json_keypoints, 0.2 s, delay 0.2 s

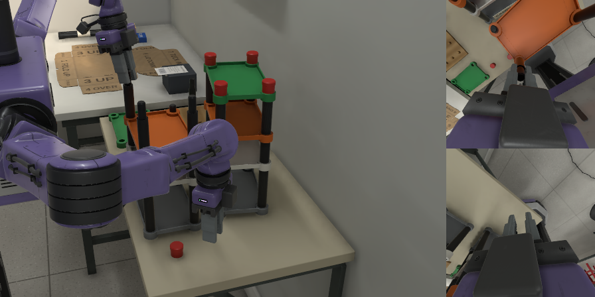R 400 -300 151, 0 0 -100, -64 -77 0, 22. L 313 115 343, 14 -16 -98, -75 -67 0, 17. Base. Camera 137 -1114 821, 29 83 -49, 95 -32 1
{"right": {"points": [400.4, -300.1, 271.2, 413.8, -284.3, 151.2, 387.0, -316.3, 151.2]}, "left": {"points": [295.9, 133.7, 460.3, 299.4, 102.5, 343.0, 326.8, 127.1, 343.1]}, "base": [0.0, 0.0, 0.000]}

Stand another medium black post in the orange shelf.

{"right": {"points": [401.0, -300.0, 270.9, 414.3, -284.1, 150.8, 387.4, -316.2, 150.9]}, "left": {"points": [297.1, 133.3, 457.4, 291.8, 95.4, 340.1, 334.9, 133.9, 339.9]}}
